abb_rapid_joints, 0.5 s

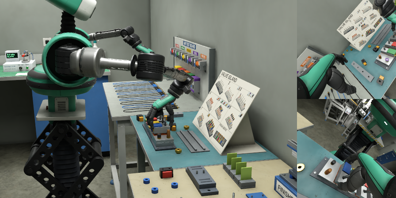R joints 90 25 -106 82 121 -94 -126, 386 -83 81, -1 1 -100, -100 -1 1, 66, tips 16 6 125, 24 87 125, 6 87 125, -10 42 56, -22 41 51. L joints 90 96 -77 131 86 -62 17, 398 299 255, 1 0 -100, -94 35 -1, 82, tips 15 2 124, 24 -95 126, 6 -96 125, -10 -40 66, -22 -39 60. Torso joints 323. Base. Camera 78 -1557 582, 16 95 -25, 98 -17 -2
T_ROB_R: MoveAbsJ [89.9,25.0,-105.6,82.4,120.8,-94.5,-126.2], vmax, fine, tool0;
T_ROB_R: g_MoveTo 65.9;
T_ROB_R: Set_thumb [15.5,5.9,124.6];
T_ROB_R: Set_index [23.8,86.9,125.4];
T_ROB_R: Set_middle [6.5,86.8,125.2];
T_ROB_R: Set_ring [-9.9,42.1,56.1];
T_ROB_R: Set_little [-21.6,41.4,50.8];
T_ROB_L: MoveAbsJ [90.5,96.2,-76.9,131.3,86.4,-61.8,17.4], vmax, fine, tool0;
T_ROB_L: g_MoveTo 82.5;
T_ROB_L: Set_thumb [15.2,1.9,124.3];
T_ROB_L: Set_index [23.9,-95.4,125.6];
T_ROB_L: Set_middle [6.4,-95.7,125.1];
T_ROB_L: Set_ring [-9.8,-40.2,65.8];
T_ROB_L: Set_little [-21.7,-38.6,59.7];
Set_torso [322.5];
Set_base [0.0,0.0,0.0];

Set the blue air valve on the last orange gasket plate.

T_ROB_R: MoveAbsJ [89.1,24.7,-105.7,81.9,120.2,-94.1,-126.6], vmax, fine, tool0;
T_ROB_R: g_MoveTo 51.1;
T_ROB_R: Set_thumb [15.5,23.9,123.6];
T_ROB_R: Set_index [22.8,78.9,125.4];
T_ROB_R: Set_middle [6.5,78.9,124.1];
T_ROB_R: Set_ring [-10.4,41.6,56.7];
T_ROB_R: Set_little [-21.2,41.4,50.7];
T_ROB_L: MoveAbsJ [89.5,96.7,-77.9,131.5,87.5,-59.8,13.8], vmax, fine, tool0;
T_ROB_L: g_MoveTo 75.5;
T_ROB_L: Set_thumb [15.2,-4.1,124.3];
T_ROB_L: Set_index [23.9,-90.4,125.6];
T_ROB_L: Set_middle [6.4,-89.7,125.1];
T_ROB_L: Set_ring [-9.8,-40.1,65.8];
T_ROB_L: Set_little [-21.5,-38.6,59.7];
Set_base [0.1,0.0,0.0];
